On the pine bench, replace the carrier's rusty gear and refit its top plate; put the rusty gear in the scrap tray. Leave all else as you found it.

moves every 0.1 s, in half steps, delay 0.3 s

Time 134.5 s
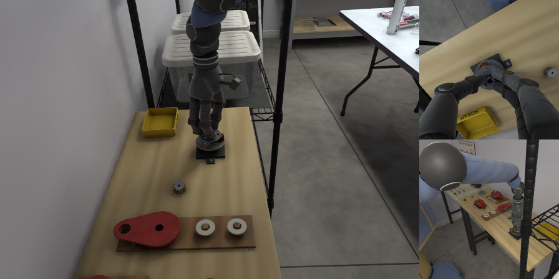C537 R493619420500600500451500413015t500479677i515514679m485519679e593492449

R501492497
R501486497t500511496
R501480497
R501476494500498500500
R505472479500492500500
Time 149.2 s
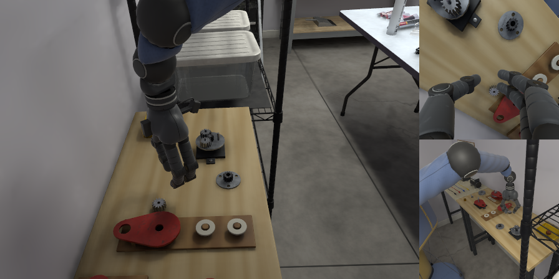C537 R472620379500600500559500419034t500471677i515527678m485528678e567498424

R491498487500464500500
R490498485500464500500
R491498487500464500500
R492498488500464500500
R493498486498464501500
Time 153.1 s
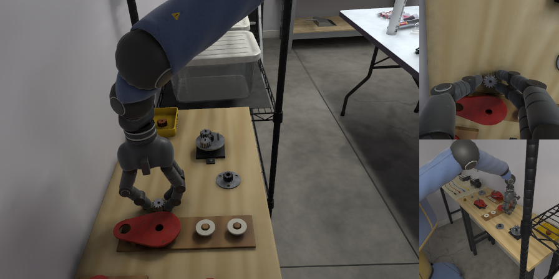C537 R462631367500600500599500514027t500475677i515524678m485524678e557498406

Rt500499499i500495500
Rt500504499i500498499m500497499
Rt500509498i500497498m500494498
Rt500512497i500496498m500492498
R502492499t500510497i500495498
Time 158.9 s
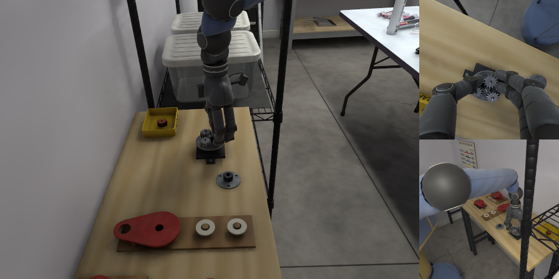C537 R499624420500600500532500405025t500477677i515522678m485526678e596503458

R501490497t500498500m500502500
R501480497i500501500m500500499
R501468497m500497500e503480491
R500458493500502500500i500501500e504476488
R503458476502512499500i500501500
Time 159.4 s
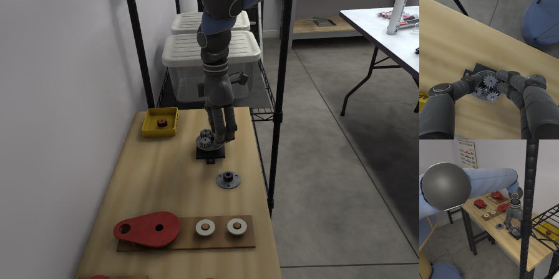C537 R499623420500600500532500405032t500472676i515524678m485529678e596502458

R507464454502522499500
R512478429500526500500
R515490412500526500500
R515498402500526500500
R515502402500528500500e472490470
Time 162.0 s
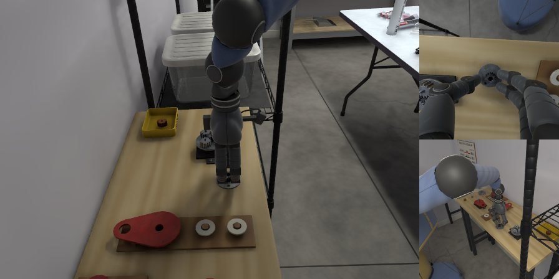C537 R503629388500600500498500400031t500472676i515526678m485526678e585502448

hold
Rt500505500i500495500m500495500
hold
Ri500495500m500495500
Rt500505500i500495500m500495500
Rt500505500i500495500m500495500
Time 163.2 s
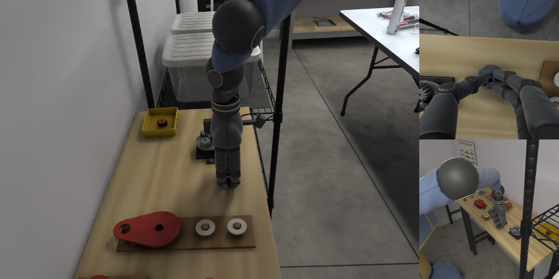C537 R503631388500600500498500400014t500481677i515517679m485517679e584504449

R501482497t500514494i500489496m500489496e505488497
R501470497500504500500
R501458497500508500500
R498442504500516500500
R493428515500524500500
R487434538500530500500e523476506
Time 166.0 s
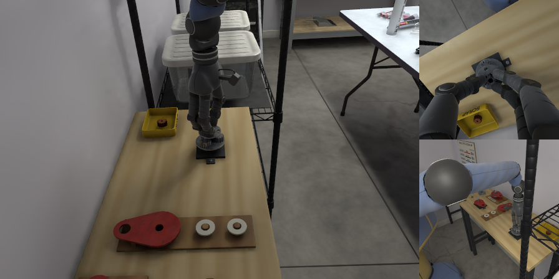C537 R493616420500600500450500413011t500482676i515516678m485516678e593501455

R501508497
hold
hold
hold
Rt500510496i500492497m500492497
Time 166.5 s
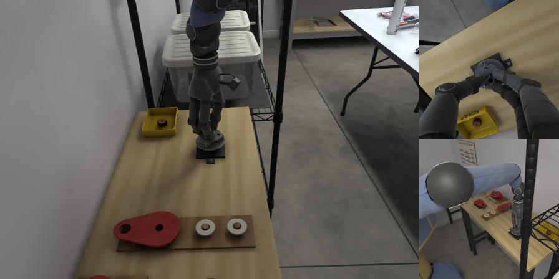C537 R493619420500600500450500413011t500482676i515516678m485516678e593503456

Rt500503499i500497499m500497499
Rt500499500i500501500m500501500
Rt500498500i500502500m500502500
Rt500497500i500503500m500503500
Rt500496500i500504500m500504500
Rt500487500i500514500m500514500
Rt500487500i500514500m500514500
Rt500488500
Rt500496500i500505500
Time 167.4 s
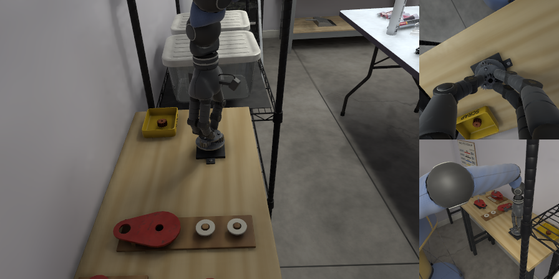C537 R493619420500600500450500413019t500478676i515520678m485519678e593503456

R501496497
R501482497e500488493
R501462497e504472488
R504442495e509446474
R508430494e517436471
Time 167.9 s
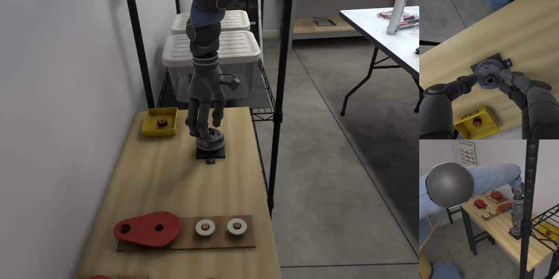C537 R493619420500600500450500413046t500465676i515533678m485533678e593503456

R520416491e527442479
R533412487e535450491
R542422483
R544436482e538454491
R534456486e530456484
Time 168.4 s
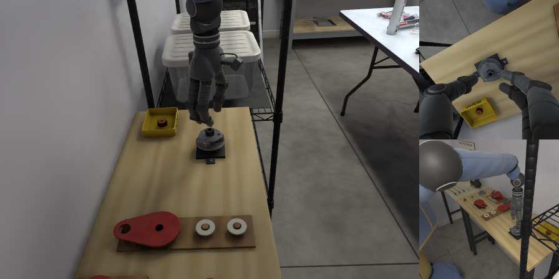C537 R495604419500600500450500413045t500465676i515533678m485533678e598489451

R523470487e519464482
R512486492
hold
hold
hold
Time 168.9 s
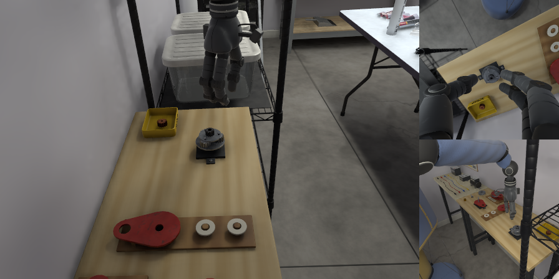C537 R505590416499600500450500413045t500465676i515533678m485533678e608477448

hold
hold
hold
hold
hold
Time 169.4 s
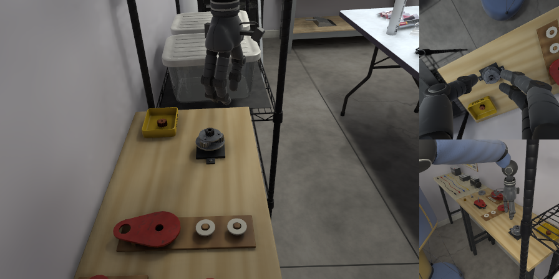C537 R505589416500600500450500413045t500465676i515533678m485533678e608476448

hold
hold
hold
hold
hold
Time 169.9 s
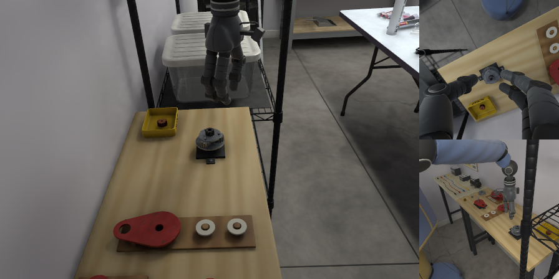C537 R505589416500600500450500413045t500465676i515533678m485533678e608476448

done
